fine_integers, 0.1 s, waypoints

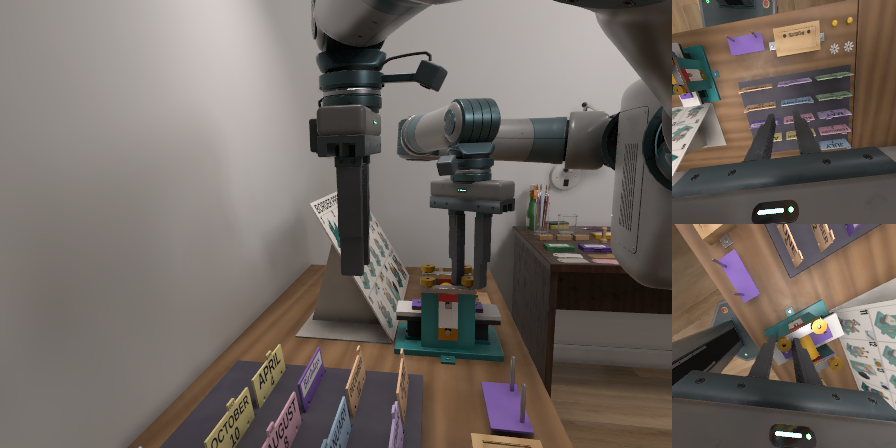R 354 69 139, 0 0 -100, 90 -44 0, 31. L 450 349 238, 0 -1 -100, -18 98 -1, 33. Camera 281 793 363, 39 -90 -17, -92 -39 -3
35400,6930,13928,-26680,-16584,22,3055,45039,34912,23755,-2840,31243,-97,3271

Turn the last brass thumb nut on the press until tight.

35419,6879,13914,-22209,-22186,-4,3055,45046,34929,23801,-2840,31242,-101,3271
